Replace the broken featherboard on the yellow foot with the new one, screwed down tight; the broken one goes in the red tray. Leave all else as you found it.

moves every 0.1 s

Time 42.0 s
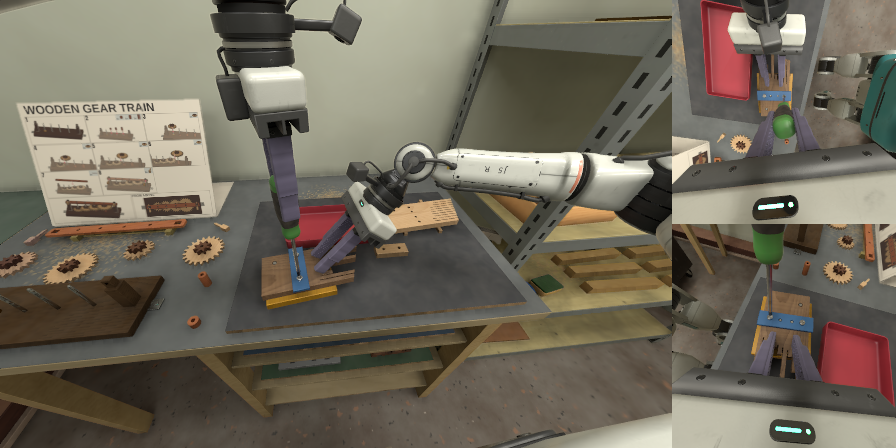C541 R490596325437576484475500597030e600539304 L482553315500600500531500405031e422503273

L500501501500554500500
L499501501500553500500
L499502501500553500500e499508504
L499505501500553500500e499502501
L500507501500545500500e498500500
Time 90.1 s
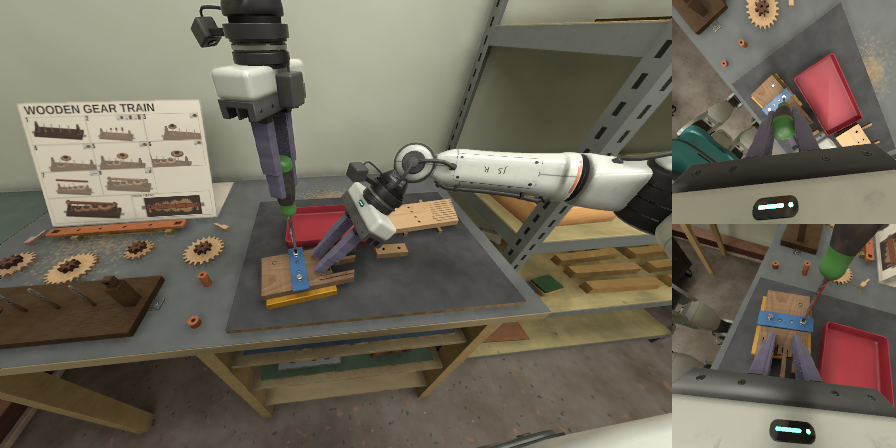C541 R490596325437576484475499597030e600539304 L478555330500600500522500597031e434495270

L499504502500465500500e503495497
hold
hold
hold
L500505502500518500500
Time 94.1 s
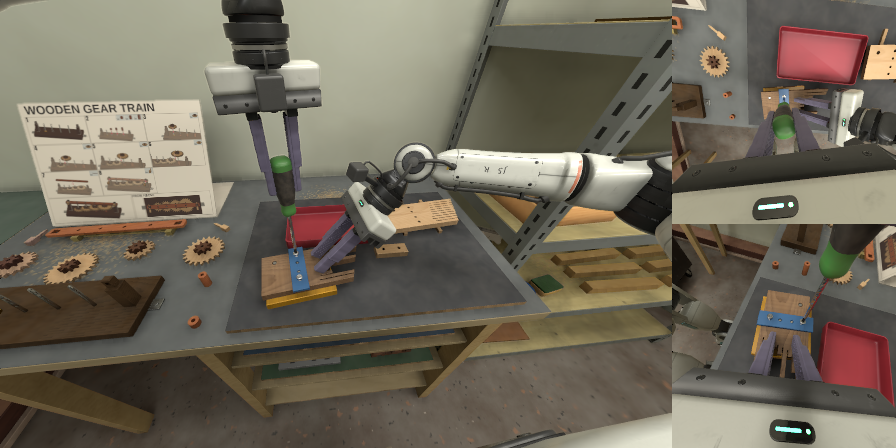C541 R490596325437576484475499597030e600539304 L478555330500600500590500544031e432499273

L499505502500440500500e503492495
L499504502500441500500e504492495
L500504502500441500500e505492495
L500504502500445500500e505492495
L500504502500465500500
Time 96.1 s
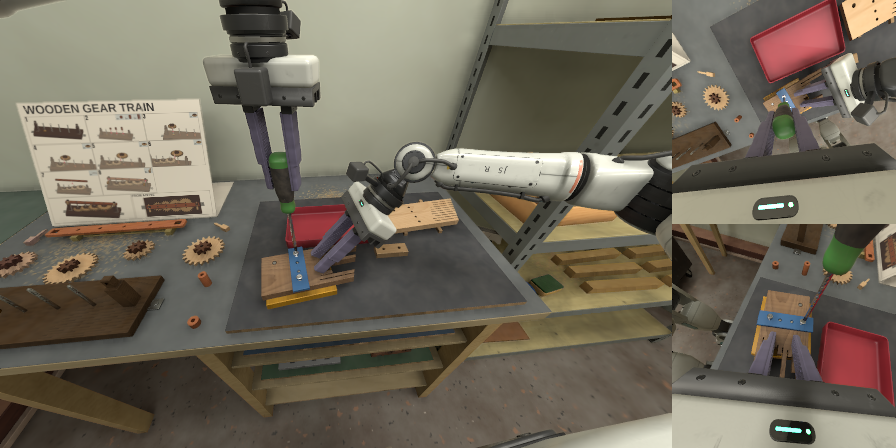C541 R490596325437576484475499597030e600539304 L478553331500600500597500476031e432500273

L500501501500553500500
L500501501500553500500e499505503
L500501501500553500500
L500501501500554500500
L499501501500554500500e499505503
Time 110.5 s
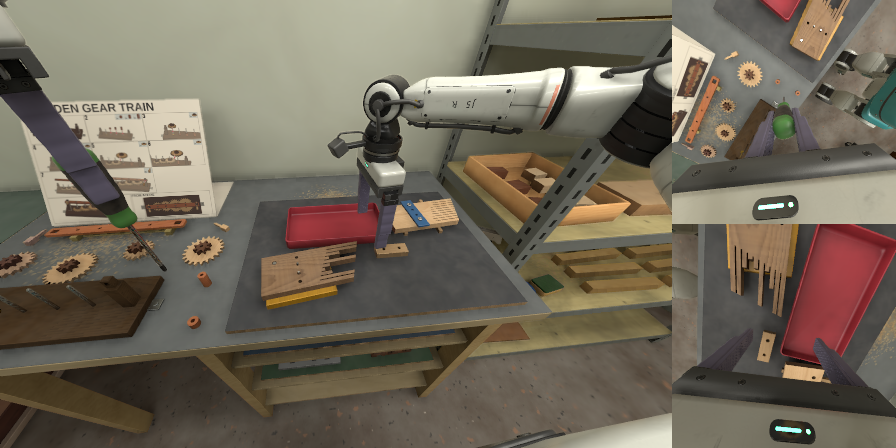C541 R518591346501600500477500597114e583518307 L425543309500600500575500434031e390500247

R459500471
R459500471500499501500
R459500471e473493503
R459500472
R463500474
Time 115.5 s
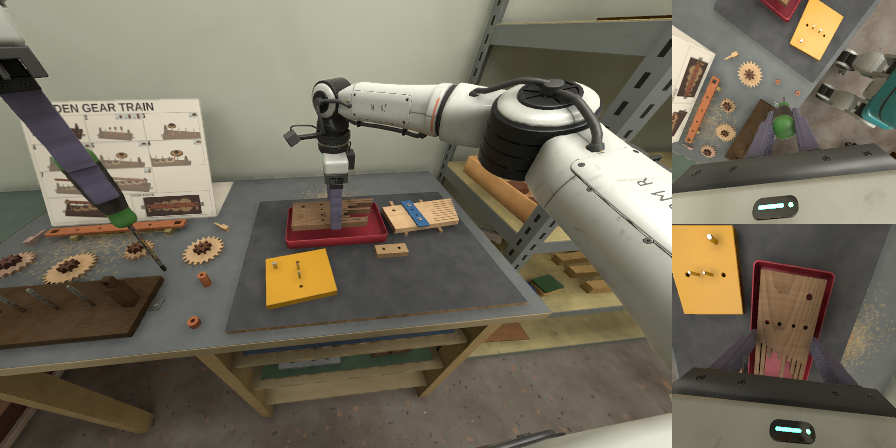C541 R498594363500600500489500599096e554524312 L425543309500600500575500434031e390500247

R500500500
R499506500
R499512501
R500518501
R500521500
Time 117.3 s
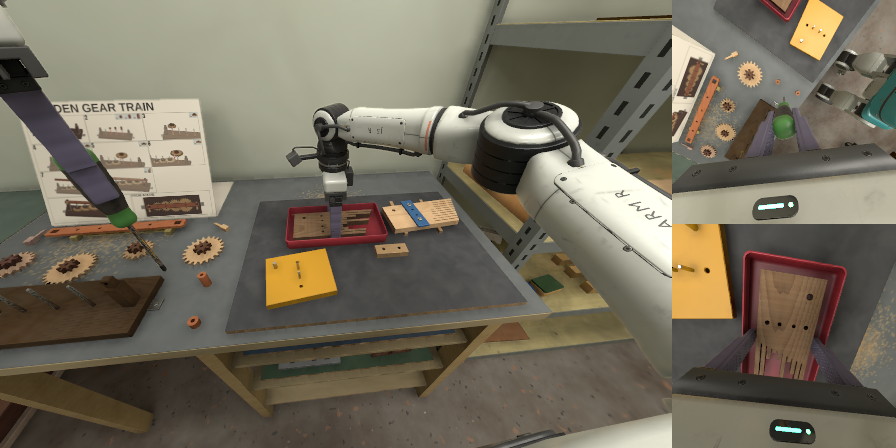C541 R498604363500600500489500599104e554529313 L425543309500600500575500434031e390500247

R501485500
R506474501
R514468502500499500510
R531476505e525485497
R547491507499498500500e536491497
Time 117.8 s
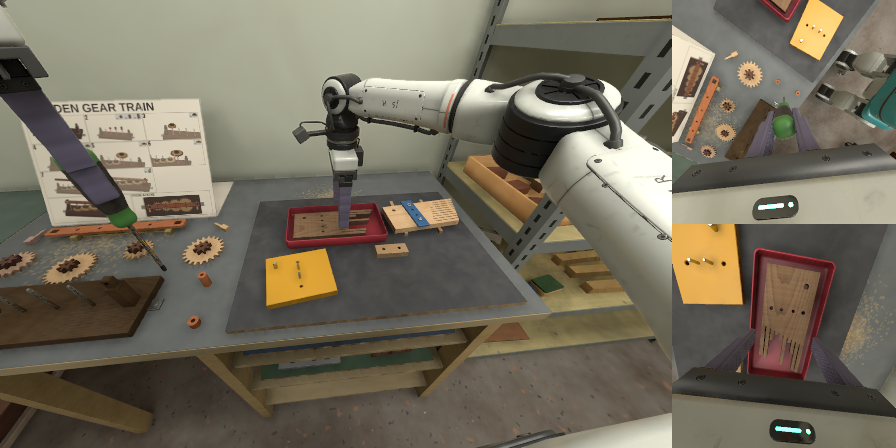C541 R505592365500600501488499599104e560523312 L425543309500600500575500434031e391500247

R554499507499497500500
R554500507500497500500
R553500508500498500500
R554500508500498500500
R554500508500497499500
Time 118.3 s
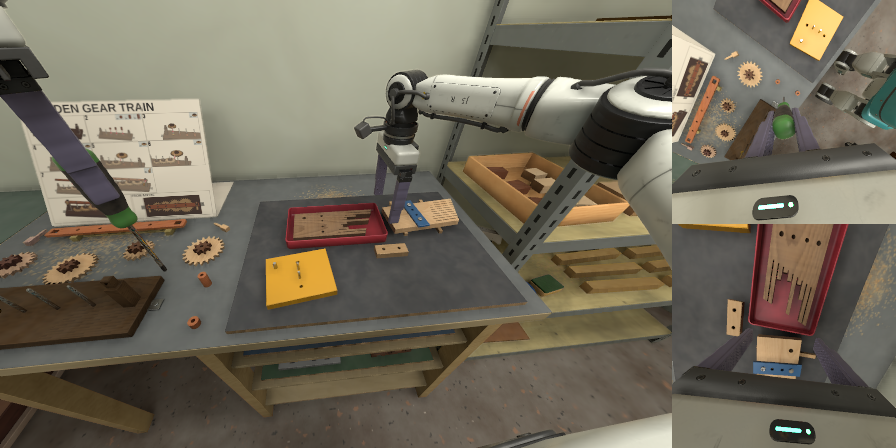C541 R535592369499600500483499599114e582523309 L425543309500600500575500434031e390500247

R553500507500497499500
R550500507
R544501506499498500500
R530504504
R515507502
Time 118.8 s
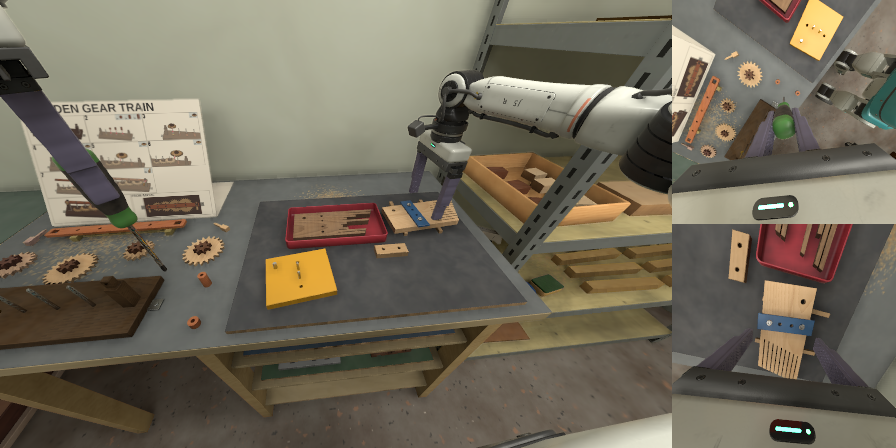C541 R560592373499600500479500598114e593525305 L425543309500600500575500434031e390500247

R505505501
hold
hold
hold
R500504500
R500509500
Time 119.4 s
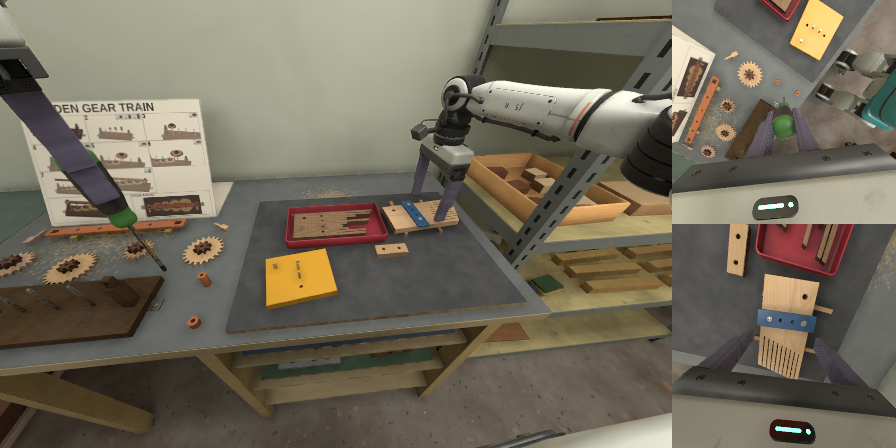C541 R561594373500600500479500598114e594526305 L425543309500600500575500434031e390500247

R500515500e501502499
R500518500
R499515500
R500511500
R500505500
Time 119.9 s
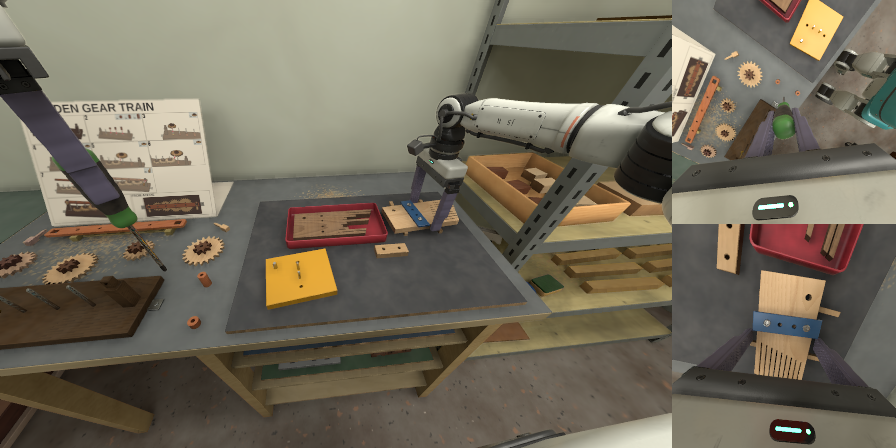C541 R561602373500600500479500598114e594528306 L425543309500600500575500434031e390500247

R500501500
R500500500
R500500500501500500460
R500500500500500500460
R500500500500500500460
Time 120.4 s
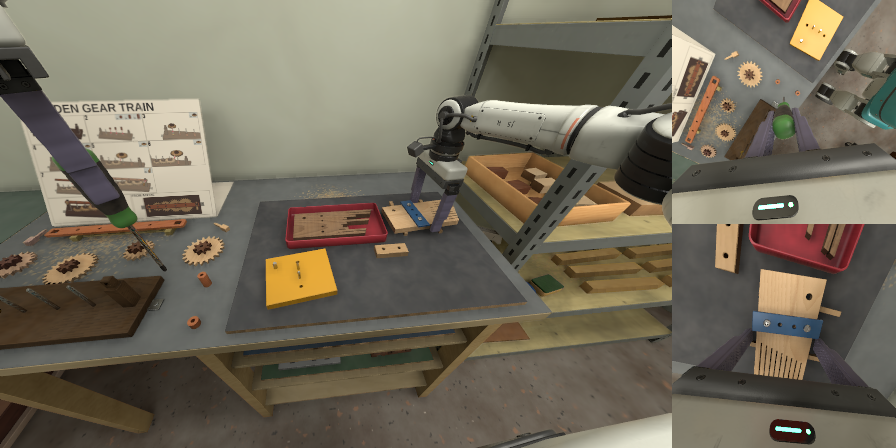C541 R561603373500600500479500598114e594528306 L425543309500600500575500434031e390500247

hold
hold
R500499500500500500460
R500499500500500500490
R500499500500500500490
R500499500500500500490
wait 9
R500498500
hold
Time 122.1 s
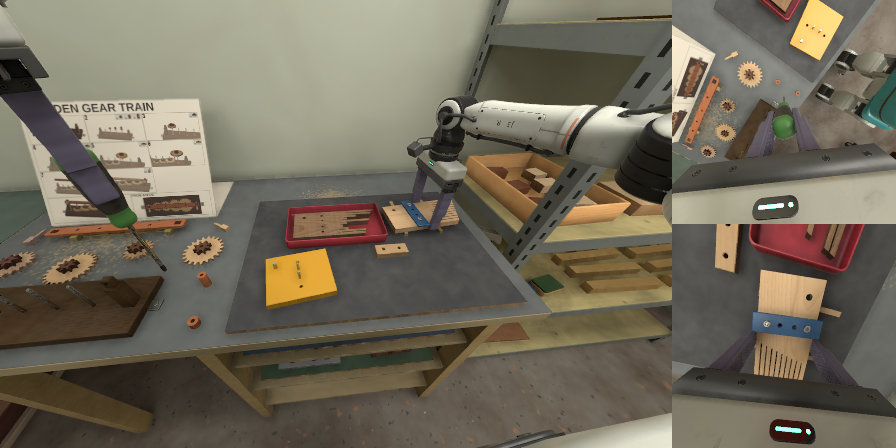C541 R561603373500600500479500598096e594528305 L425543309500600500575500434031e390500247

hold
hold
R500493500
R500485499
R498473498
R493466495
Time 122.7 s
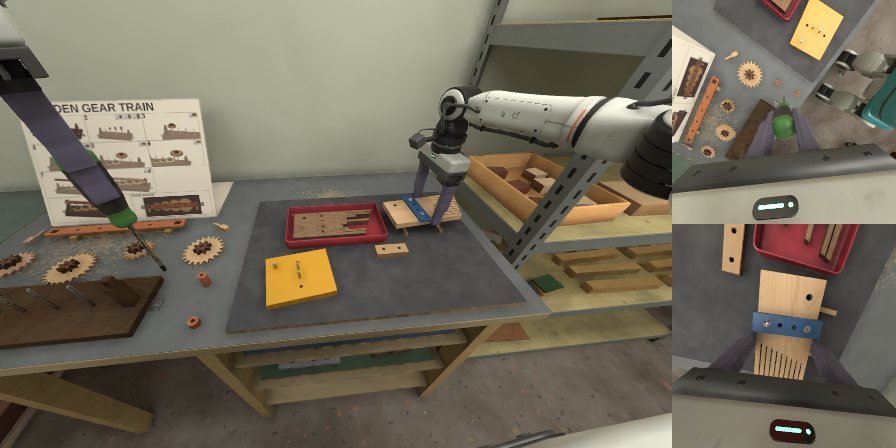C541 R561596372500600500479500598096e594526305 L425543309500600500575500434031e390500247

R479472486500499500500
R465485477
R458494473
R457498472e493492501
R457499472e490491502
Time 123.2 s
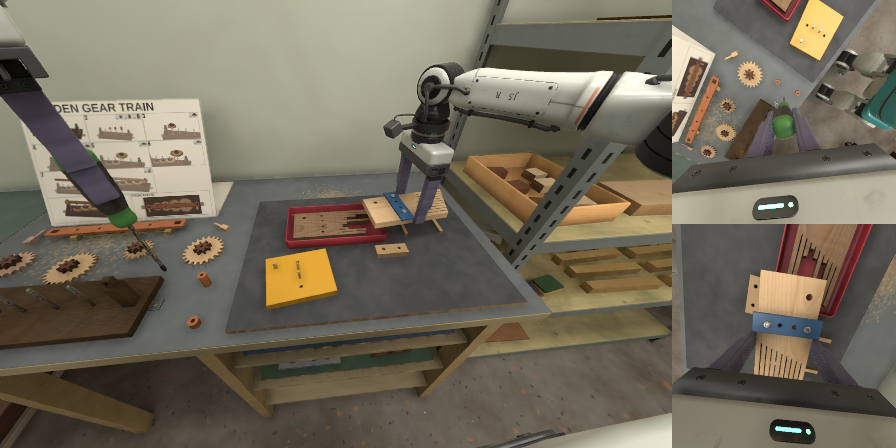C541 R543588361500600500478500598096e593520304 L425543309500600500576500434031e390500247

R457499472500499501500e489493503
R457499471e485494505
R457499471499499500500e482494505
R457499472499499500500e478494506
R457499472e477494506
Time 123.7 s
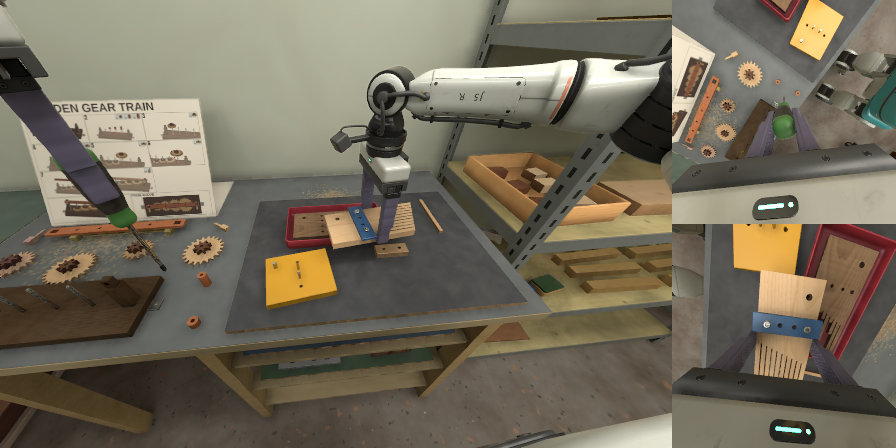C541 R519588345501600500477500597096e583516307 L425543309500600500575500434031e390500247

R456499472500499501500e475494505
R456499472e472493504
R457499472
R459499473
R465503476
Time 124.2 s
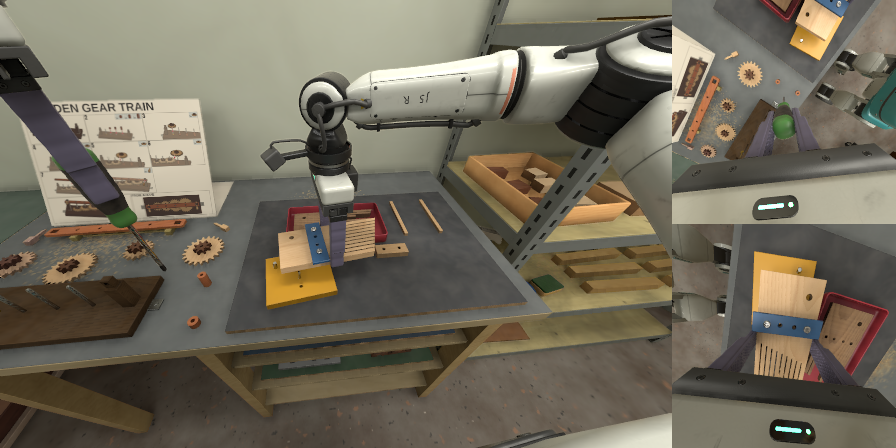C541 R495588329500600500476500597096e567513309 L425543309500600500575500434031e390500247

R473507482
R485510490
R494511497500499501500
R499507499
hold
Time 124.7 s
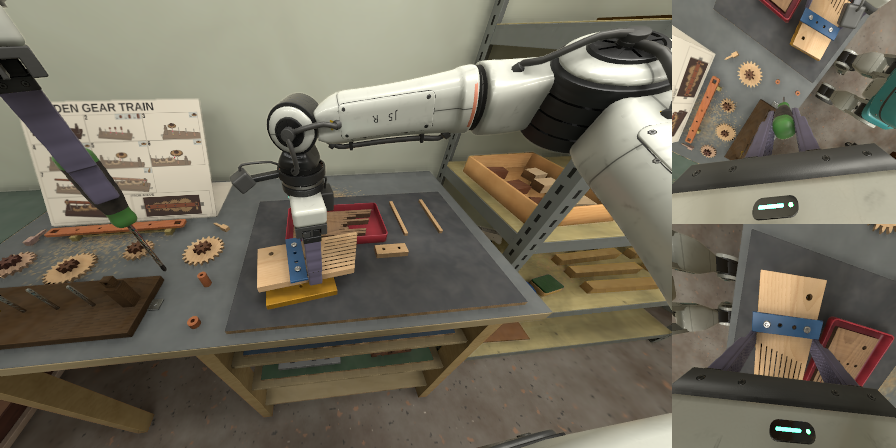C541 R487593324500600500475500597096e561515310 L425543309500600500575500434031e390500247

hold
R501499501
R501501501
R500503500
R500504500
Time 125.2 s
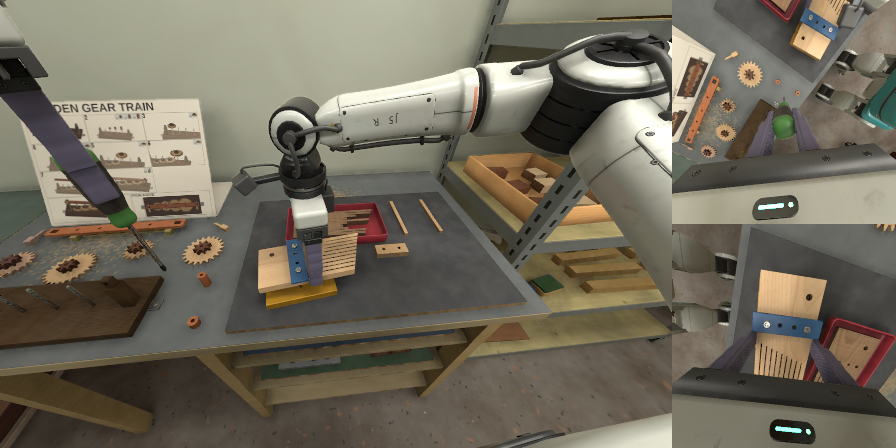C541 R487594324500600500475500597096e561515310 L425543309500600500575500434031e390500247

R500504500500501500500
R500504500
R500504500
R500504500
R500504500
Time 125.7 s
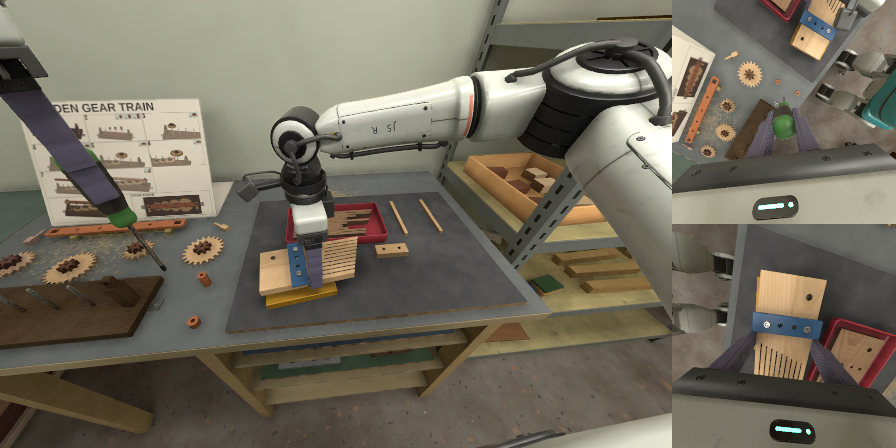C541 R487597324500600500476500597096e561517310 L425543309500600500575500434031e390500247

R500504499
R500504500
R500504500
R500504500
R500504500
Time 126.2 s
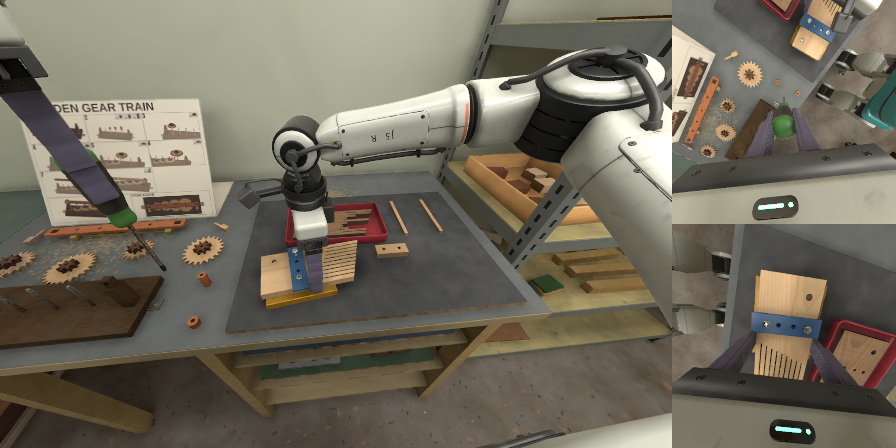C541 R487600324500600500476500597096e560518311 L425543309500600500575500434031e390500247

R500503500
hold
R500500500
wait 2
R500500500500500500511
hold
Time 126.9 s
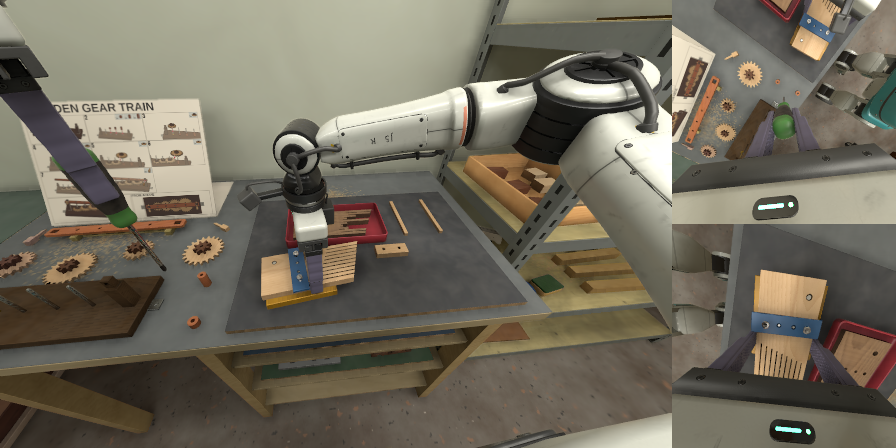C541 R487601324500600500476500597097e560519311 L425543309500600500575500434031e390500247

hold
hold
R500497499
R500492499
R500485500499500502500
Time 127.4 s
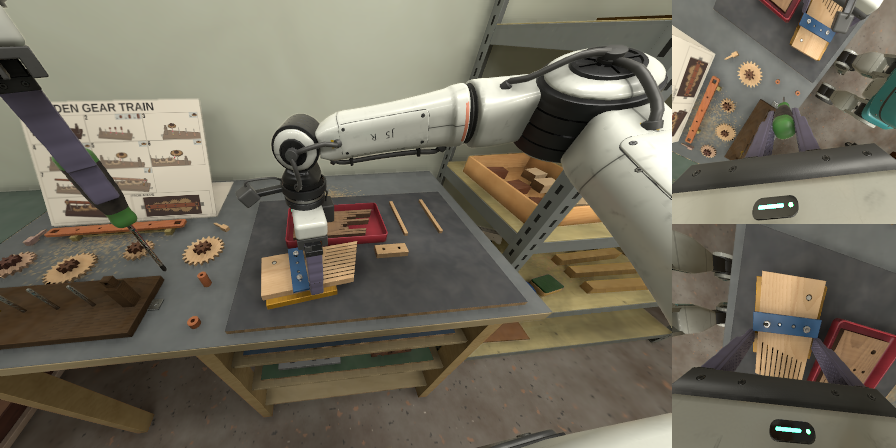C541 R487599324499600500476500597107e560518311 L425543309500600500575500434031e390500247

R500479501499500506500
R502481501498500511460
R502490500495499517460e541506497
R503497500494499521460e548516496 L502500501500498500500
R503498501494500522500 L505500502500494500500
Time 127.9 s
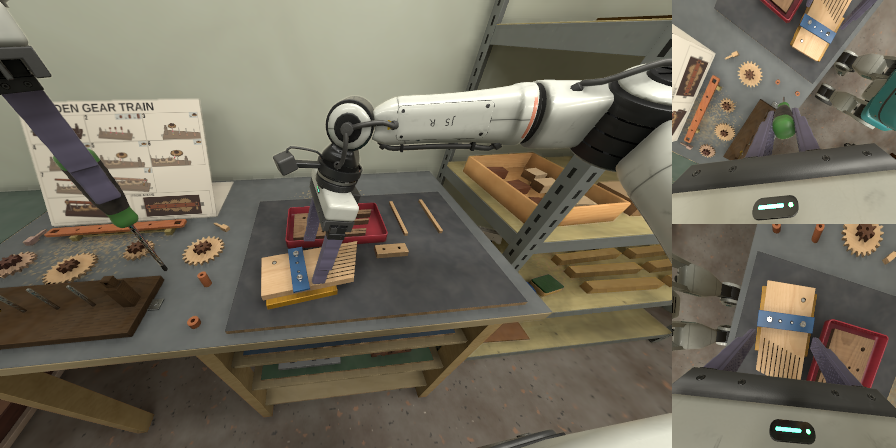C541 R488592324471595492475500597092e578520309 L426543309500600500577500436031e391500247

R503497501495500522460 L511500504500487500500
R503497500494500522460 L517501507500479500500
R503498500495500520467 L523501509500473500500
R502501501496500516500 L526502510500469500500e519488510
R501505501497500510500 L527502511500466500500e522487510
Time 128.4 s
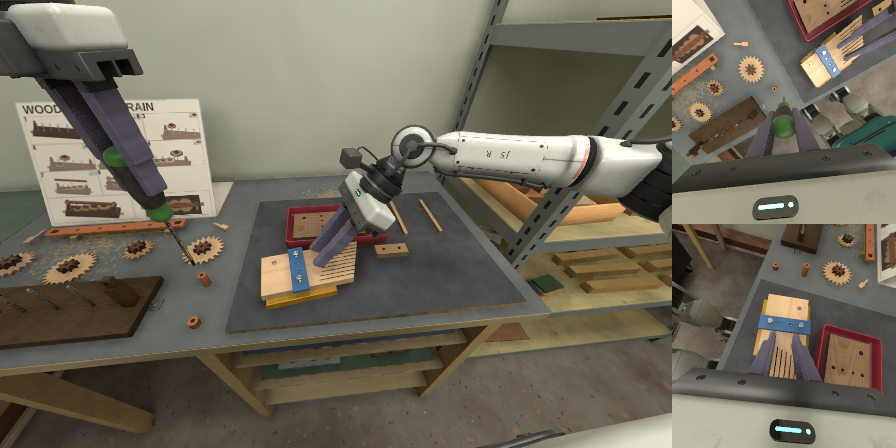C541 R490592324439578484475500597030e598535304 L437544314500600500598500479031e397496252

R501511500499500504500 L527501511500465500500e522490511
R500513500 L527502511500466500500e522492511
R500512500 L528502511501466500500e523492510
R500509500 L528501511501466500500e524493509
R500508500 L528501511500466499500e525493509
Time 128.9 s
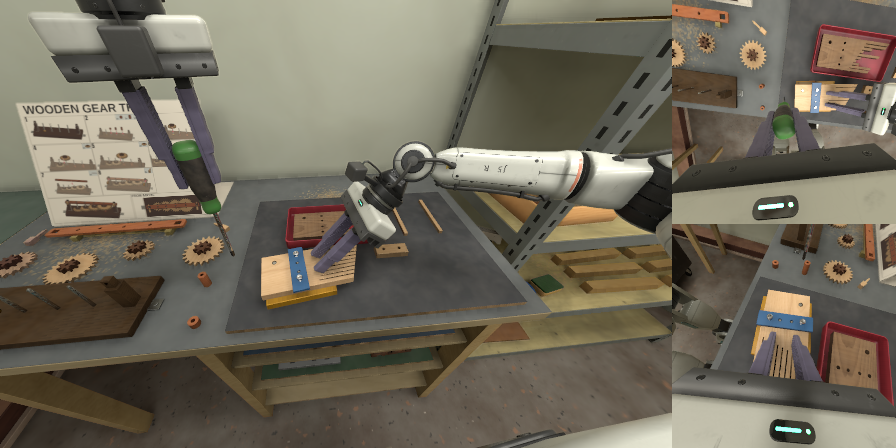C541 R490596325437576484475499597030e600538304 L453545320500600500590500544031e411491258

R500510500 L527502511500465499500
L527503512500465500500
L527503513500466500500
L527502512500466500500e530498508
L526502512501466500500e530498507
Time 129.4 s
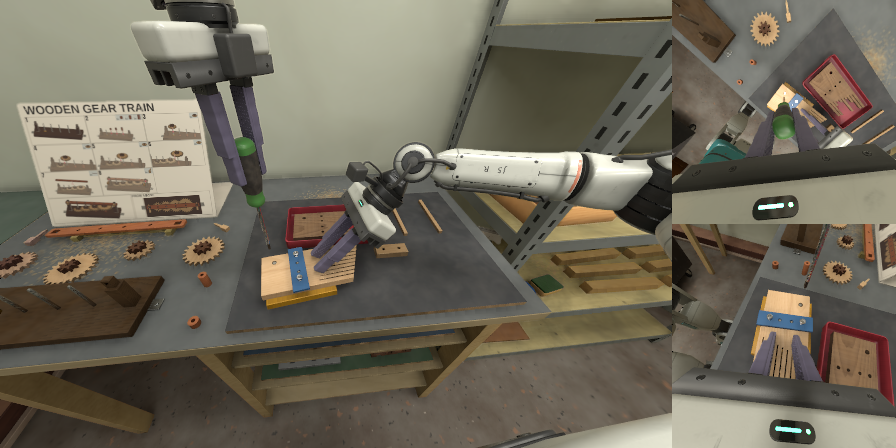C541 R490596325437576484475499597030e600539304 L468546326500600500543501590031e426489264

L526502512501467500500e530500507
L523505511500471500500e524504508
L518511508500477500500e514508509
L511514506500485499500e504508507
L504515503
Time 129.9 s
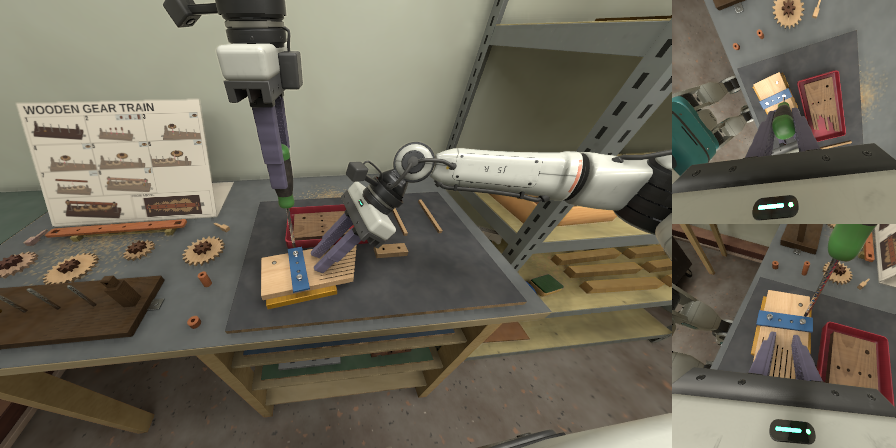C541 R489596325437576484475499597030e600539304 L478551330500600500502500600031e437492268

L500511501500499500500
hold
L499501501
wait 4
L499500502
hold
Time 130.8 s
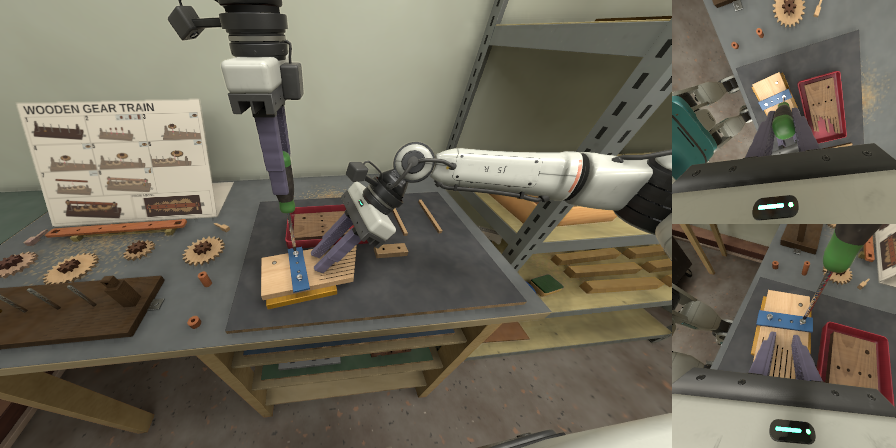C541 R490596325437576484475499597030e600539304 L478553330500600500502500600031e436493269

L500501502
hold
hold
L499501501
L499503501
L500505501
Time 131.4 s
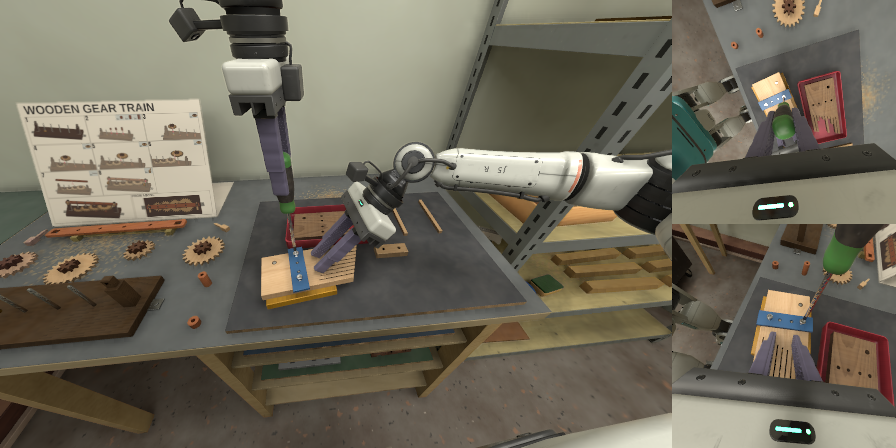C541 R490596325437576484475499597030e600539304 L478553330500600500502500600031e436493269

L500507501
hold
hold
L500504502500525500500
L500505502500550500500e494508505
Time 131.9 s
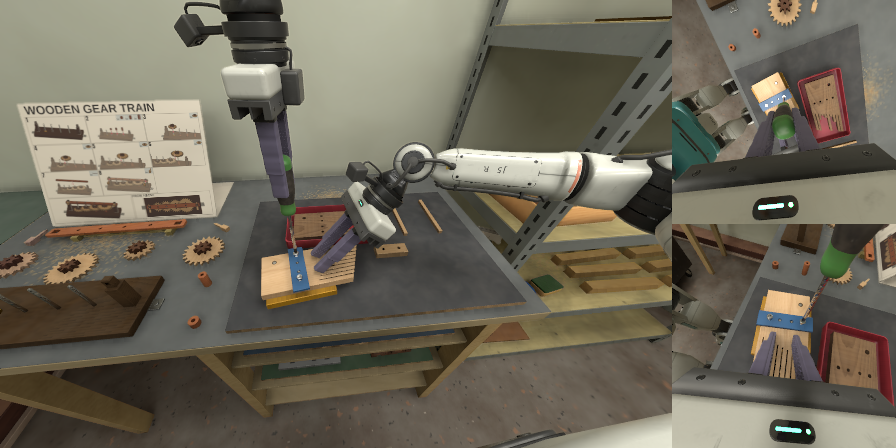C541 R489596325437576484475499597030e600539304 L478554330500600500517500599031e435494270

L500504502500557500500e494508505
L500503502500558500500e494508505
L499503502500559500500
L499503502500559500500e494509505
L500503502500558500500
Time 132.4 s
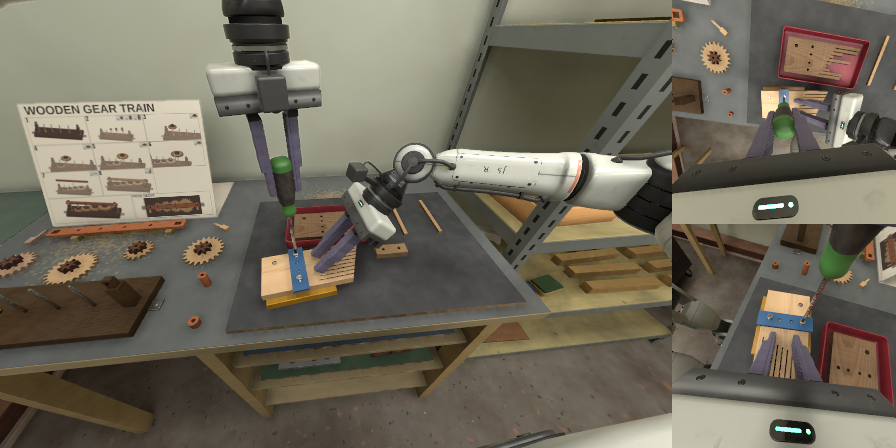C541 R490596325437576484475499597030e600539304 L478555330500600500596500529031e432499273

L500503502500558500500e496508504
L500503502500559500500
L500503501500559500500e496508504
L500503501500559499500
L499503501500558499500e495507503
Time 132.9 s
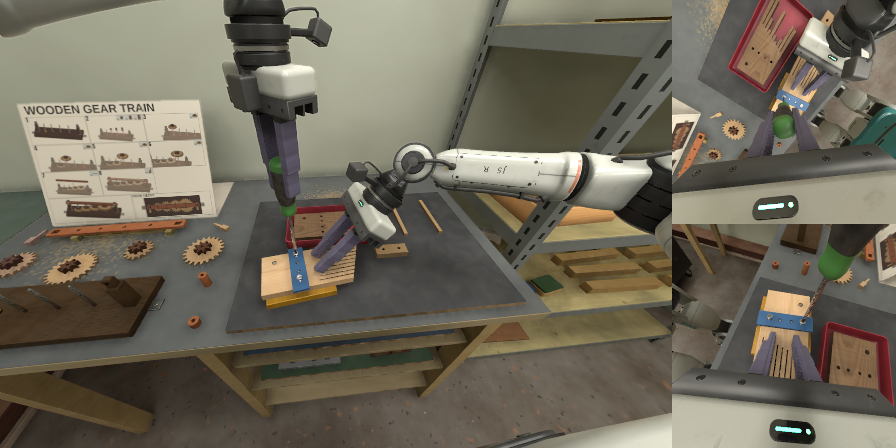C541 R490596325437576484475499597030e600539304 L478555330500600500568500427031e430503275

L500503501500558499500
L500503502500559500500
L500503502500559500500e499507504
L500503501500559500500
L500503501500559500500e498506503
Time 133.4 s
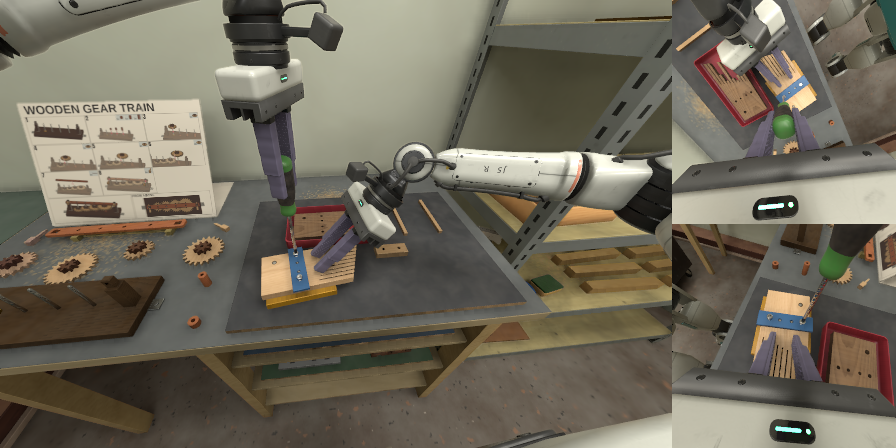C541 R490596325437576484475499597030e600539304 L478555330500600500464500407031e429507277

L499503501500558500500
L499504502499558499500e498506502
L499504502499559500500e499506502
L500503501500559500500e499507503
L500503501500555500500
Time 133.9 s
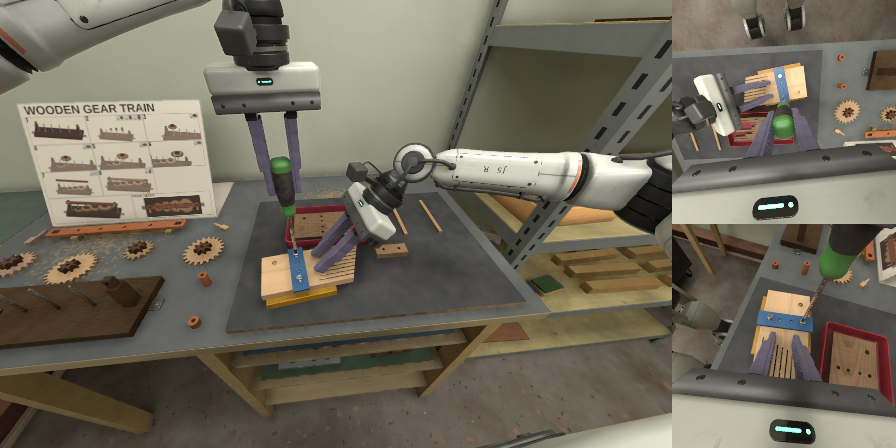C541 R489596325437576484475499597030e600539304 L478555330500600500400500491031e429510278

L499503501500534500500
hold
L499503502499502500500
hold
L500503501
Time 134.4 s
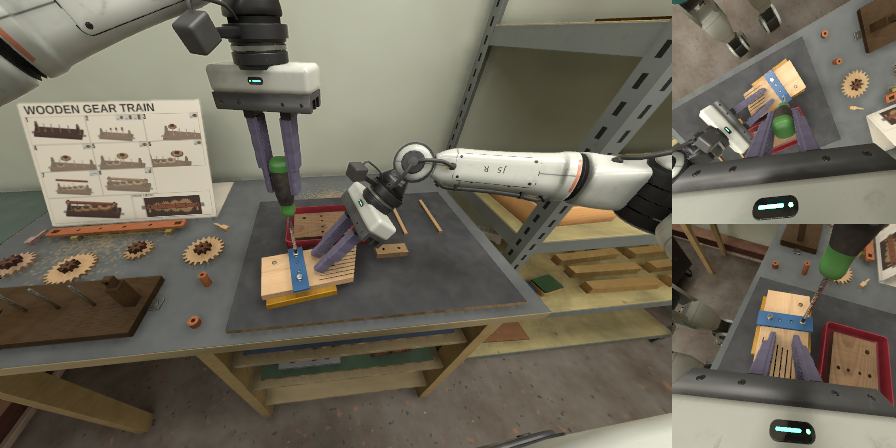C541 R489596325437576484475499597030e600539304 L478555330500600500402500521031e429511279

hold
L500499501500497500500
L500495501500491500500
L500495501500472500500e502492497
L500498501500453500500e501491496
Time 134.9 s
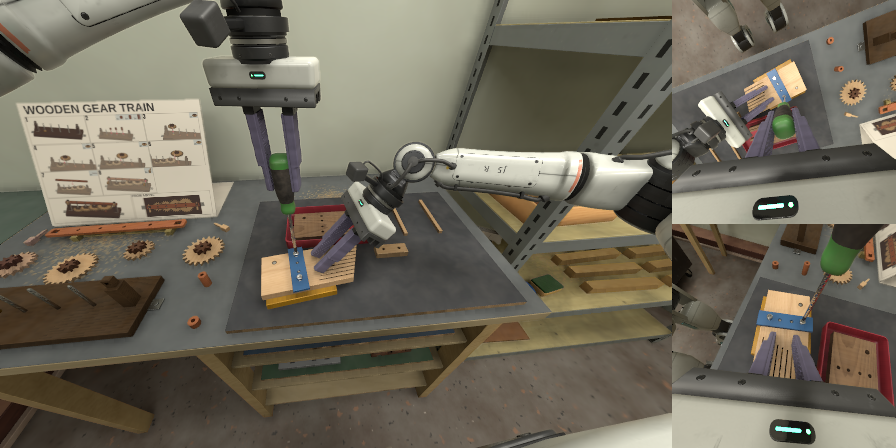C541 R490596325437576484475499597030e600539304 L478553330500600500400500500031e430509278

L499500501500444500500
L499500501500443500500
L500500501500443500500e501494497
L500501501500443500500
L500501501499443500500e502493497
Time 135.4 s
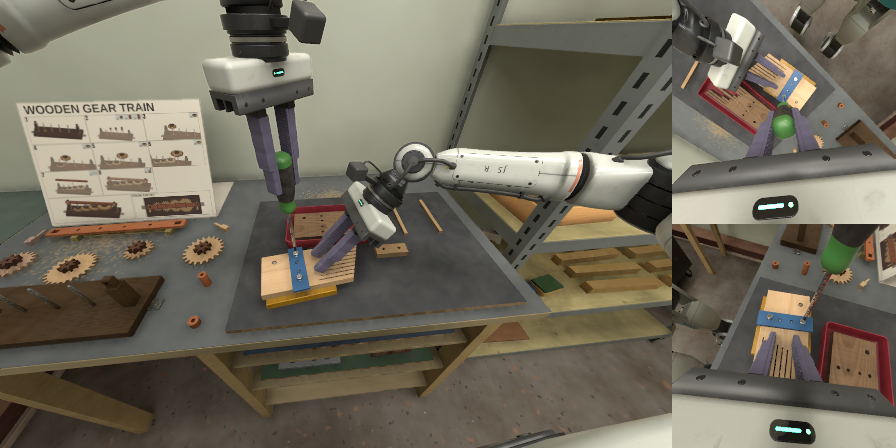C541 R490596325437576484475499597030e600539304 L478553330500600500454500411031e430506277

L500500502499443500500
L500500502500442500500
L499501501500442500500e501493496
L499501501500443500500
L500501501500443500500
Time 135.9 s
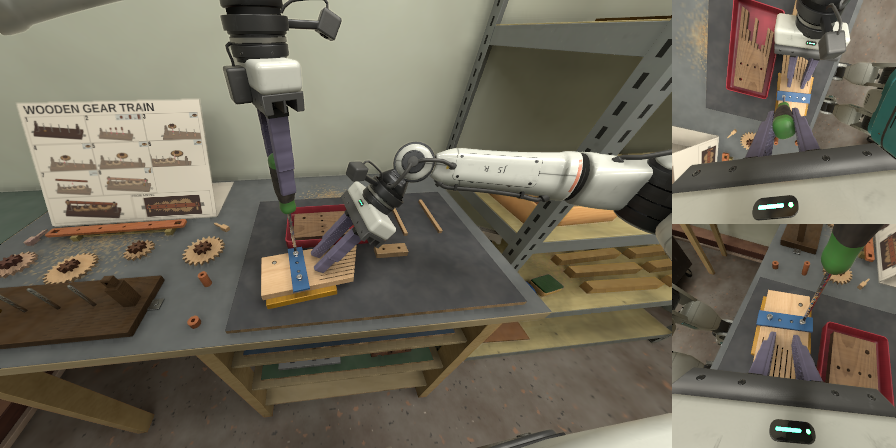C541 R490596325437576484475499597030e600539304 L478553330500600500558500419031e431503275

L500501501500443500500e503492496
L500500502500443500500
L499500502500443500500e503492496
L499501501500442500500
L500501501500442499500e503492495
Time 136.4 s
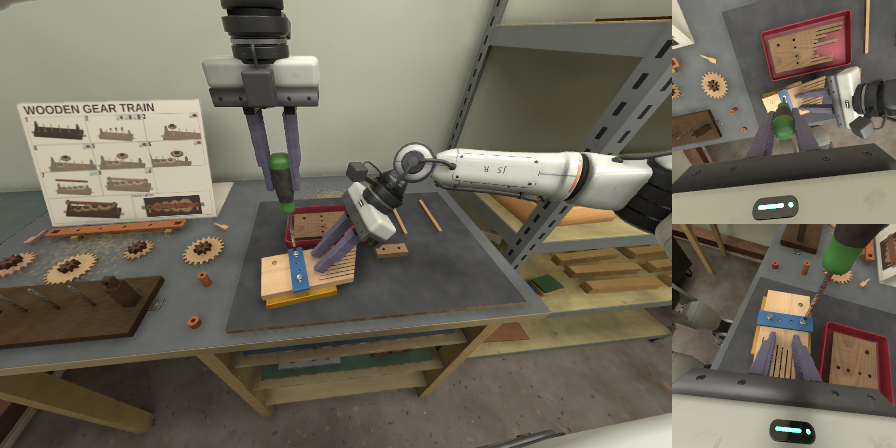C541 R490596325437576484475499597030e600539304 L478553330499600500599500515031e432499273

L500501501500443499500
L499500501500443500500
L499501501499443500500e505491495
L500505501500443500500
L500507501500447500500
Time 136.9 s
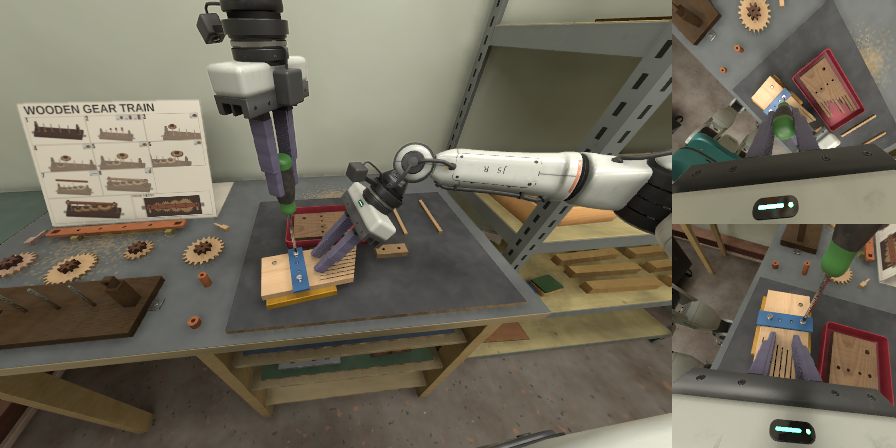C541 R489596325437576484475499597030e600539304 L478554330500600500531500595031e434495270

L499506501500467500500
L499503501500489500500
hold
hold
L500504502500525500500e499502501
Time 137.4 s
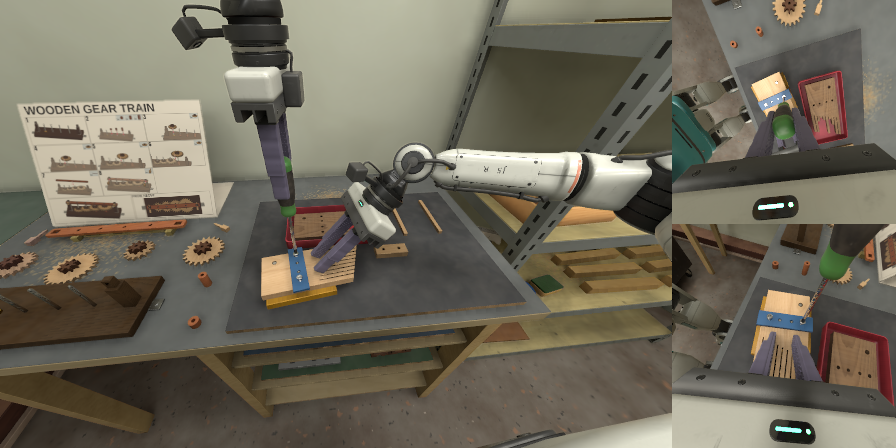C541 R489596325437576484475499597030e600539304 L478555330500600500502500600031e434494270

L500504502500550500500e497506504
L500504502500558500500e495509506
L499504502500559500500e493510506
L499504502500560500500e494510506
L499504502500560500500e494510506
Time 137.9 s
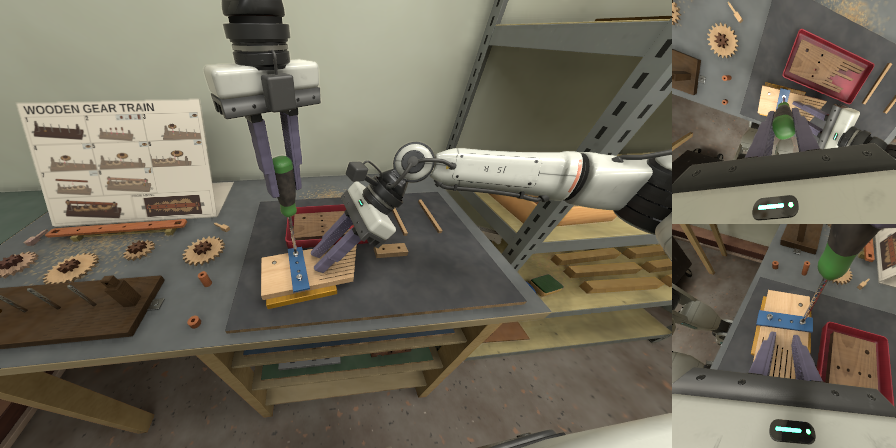C541 R489596325437576484475499597030e600539304 L478555330500600500587500550031e432498272

L500504502500559500500e495509506
L500504502500559500500e496509506
L500504502500560500500e496509505
L499504502500559499500e495509505
L499504502500559499500e495509505
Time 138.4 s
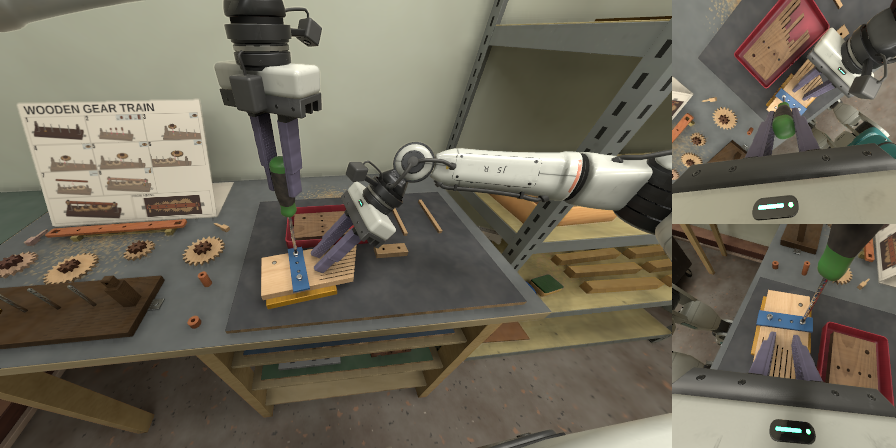C541 R489596325437576484475499597030e600539304 L478555330500600500583500444031e431502274

L500504502500560499500e496509505
L500504502500560500500e497508504
L500504501500559500500e497508504
L500504501500559499500e496508504
L499504502500560499500e496508504
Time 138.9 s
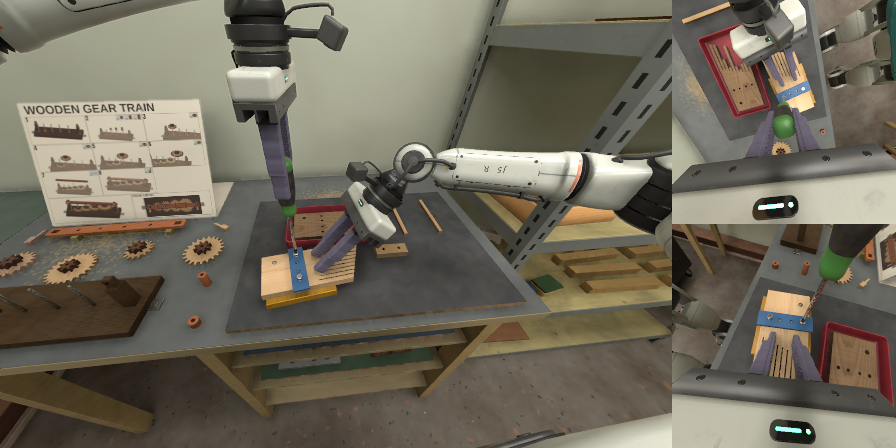C541 R489596325437576484475499597030e600539304 L478555330499600500487500401031e430506276

L499504502499560499500e497508503
L499504502500559500500e498508504
L500504501500559500500e498508503
L499504501500559500500e498508504
L499504502499559499500e498507503
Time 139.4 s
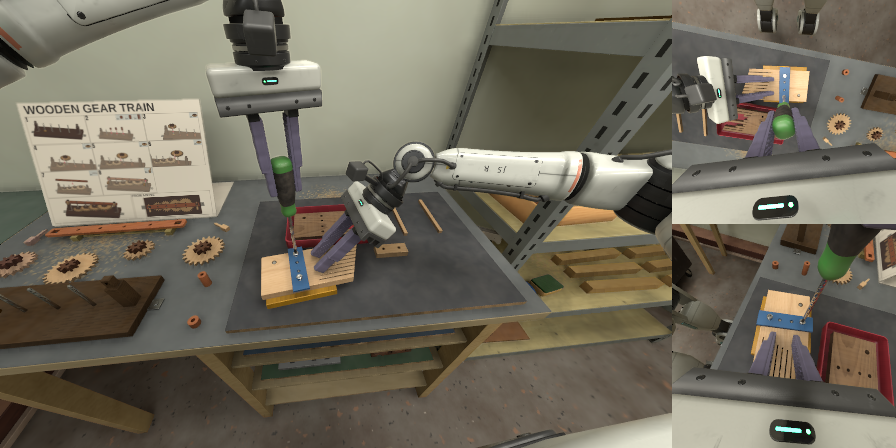C541 R489596325437576484475499597030e600539304 L478555330499600501405500468031e429509278

L499504502499555499500
L499504501500535500500
L500504501500513500500
hold
hold
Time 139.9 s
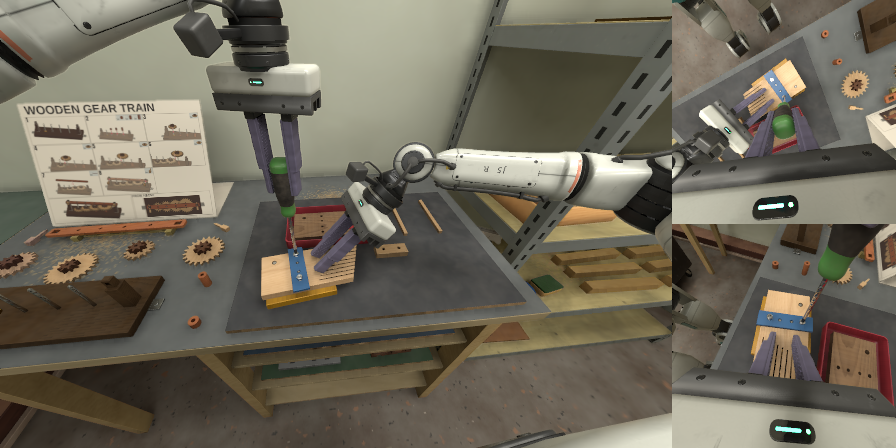C541 R490596325437576484475499597030e600539304 L478555330500600500402500520031e429511279

L500499501500498500500
L499495501500492500500
L499495502500473500500
L500498502499453500500e503494497
L500500501499444500500
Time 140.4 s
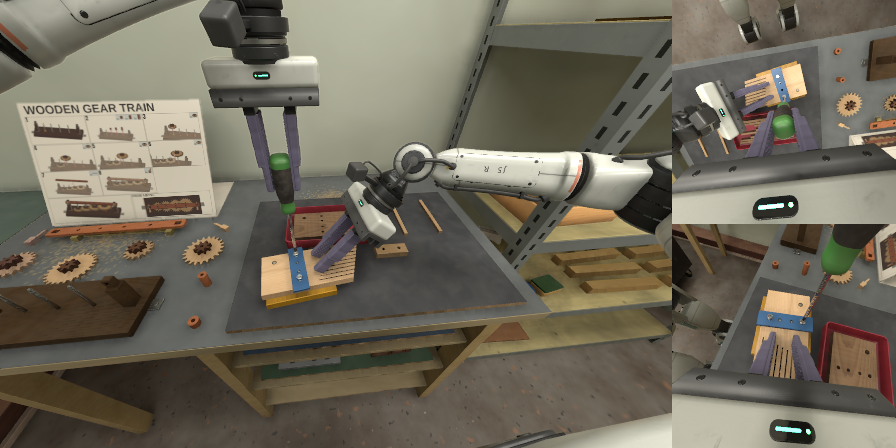C541 R490596325437576484475499597030e600539304 L478553330500600500402500479031e430509278

L500500501500443500500
L500501501500443500500e499494497
L499501501500442500500
L499501501500442500500e501493497
L500501502500443500500
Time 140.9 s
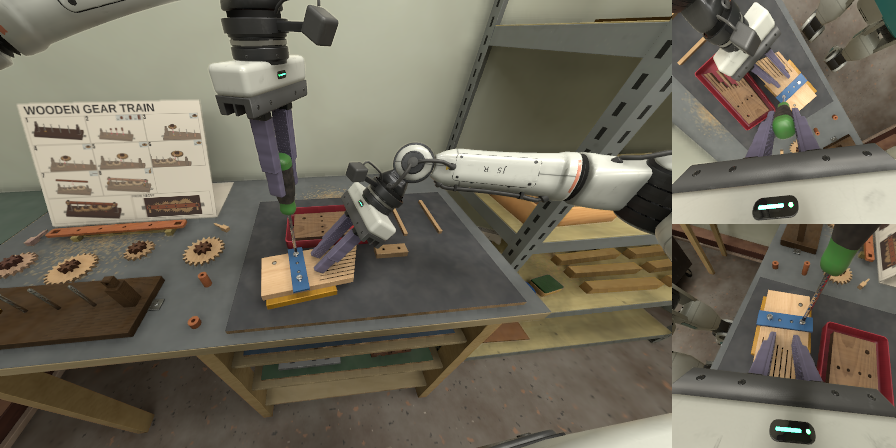C541 R490596325437576484475499597030e600539304 L478554330500600500475500403031e430506276

L500500502500443500500
L500501501500443500500e502492496
L500501501499443500500
L499500501499443500500
L499500501500443500500e501492496
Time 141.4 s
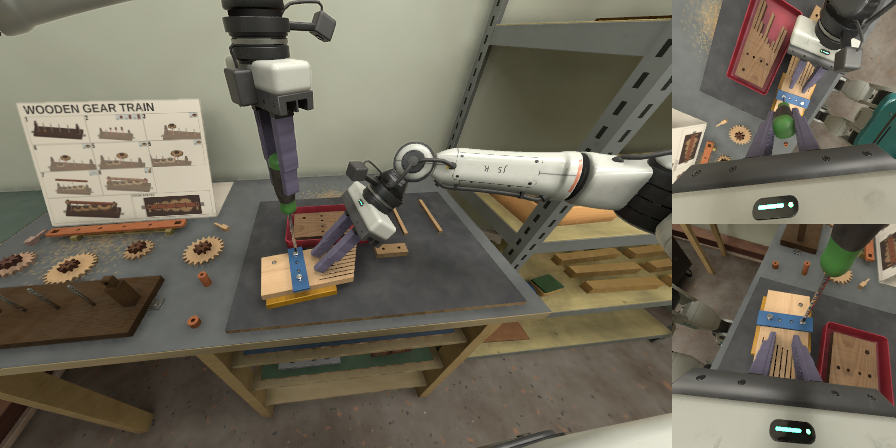C541 R489596325437576484475499597030e600539304 L478553330500600500574500433031e431503275

L499501501500442500500
L500501501500442500500e503492495
L500501502500443500500
L499500502500443500500e503492495
L499500501500443500500
